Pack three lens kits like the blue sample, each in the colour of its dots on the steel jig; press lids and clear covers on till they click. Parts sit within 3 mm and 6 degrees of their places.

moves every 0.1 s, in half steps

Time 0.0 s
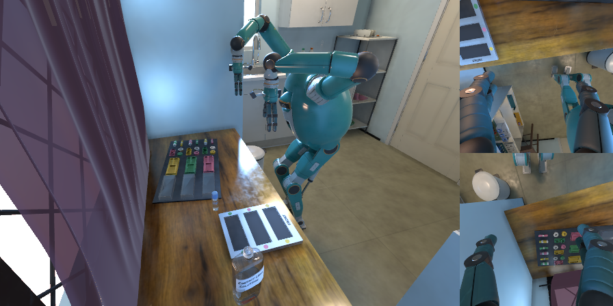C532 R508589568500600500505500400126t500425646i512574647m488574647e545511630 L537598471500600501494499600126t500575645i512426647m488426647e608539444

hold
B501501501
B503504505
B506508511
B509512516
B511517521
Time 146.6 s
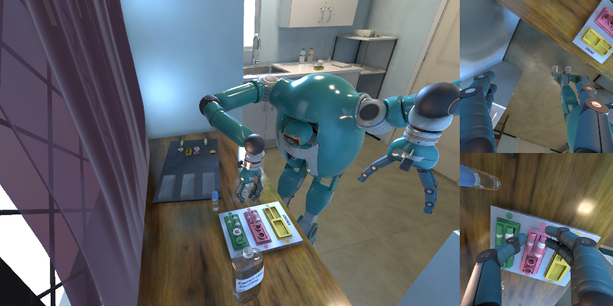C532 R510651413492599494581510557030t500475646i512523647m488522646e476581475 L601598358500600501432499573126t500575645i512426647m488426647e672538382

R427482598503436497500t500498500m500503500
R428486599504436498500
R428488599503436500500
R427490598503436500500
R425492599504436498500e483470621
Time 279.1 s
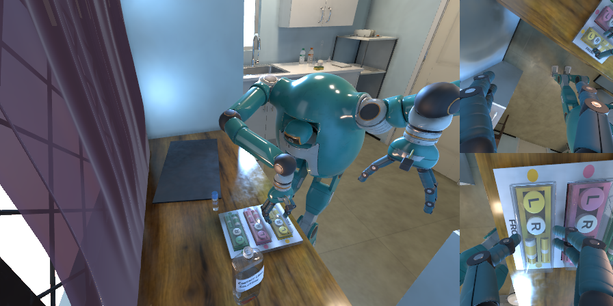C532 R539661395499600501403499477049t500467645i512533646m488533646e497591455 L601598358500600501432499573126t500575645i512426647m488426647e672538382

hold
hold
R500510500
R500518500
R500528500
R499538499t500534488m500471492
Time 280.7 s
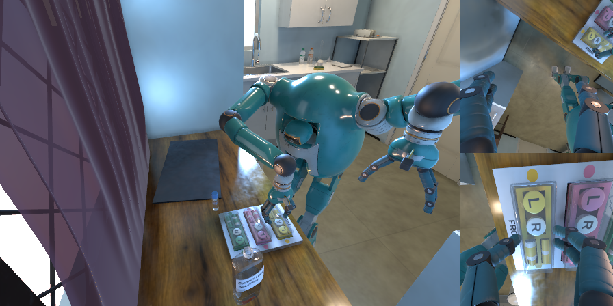C532 R539661395499600501403499477049t500467644i512534646m488534646e497591455 L601598358500600501432499573126t500575645i512426647m488426647e672538382

hold
R500504500
R500506500t500527492i500478495m500478495
Rt500509498i500492499m500492499
R500502500t500499500i500501500m500501500
Rt500498500i500502500m500502500
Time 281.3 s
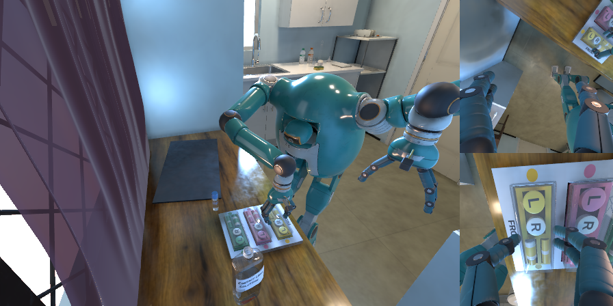C532 R539661395499600501403499477052t500466644i512534646m488535646e497591455 L601598358500600501432499573126t500575645i512426647m488426647e672538382

Rt500498500i500503500m500503500
Rt500498500i500503500m500503500
hold
Ri500502500
R500496500i500502500
R500478500
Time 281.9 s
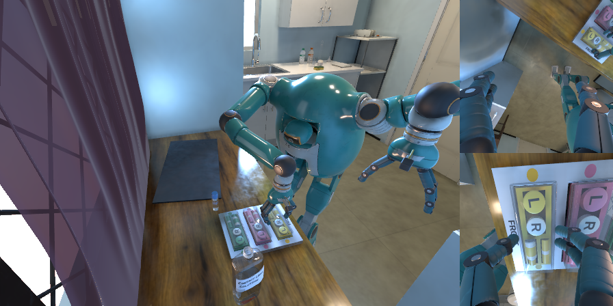C532 R539661395499600501403499477058t500463644i512538646m488538646e497591455 L601598358500600501432499573126t500575645i512426647m488426647e672538382

R499452499t500499500i500501500
R494420495t500498500
R488396489t500495501i500503500m500504500
R476388479t500487501i500511500m500512500
R467394468t500480501i500519500m500519500
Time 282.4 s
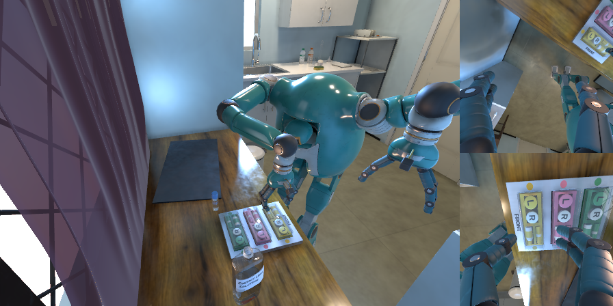C532 R536639393499600501403499477068t500457645i512542646m488542647e496578455 L601598358500600501432499573126t500575645i512426647m488426647e672538382

R455410457
R447432451
R453472456
R465508467i500501500
R482524481
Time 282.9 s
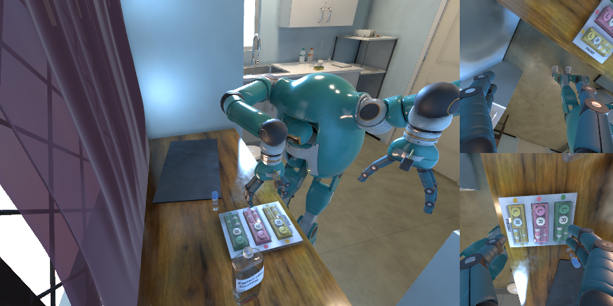C532 R526625383500600502403500477099t500441646i512558646m488557647e500571452 L601598358500600501432499573126t500575645i512426647m488426647e672538382

R493524493
R499518499
R500510500
hold
hold
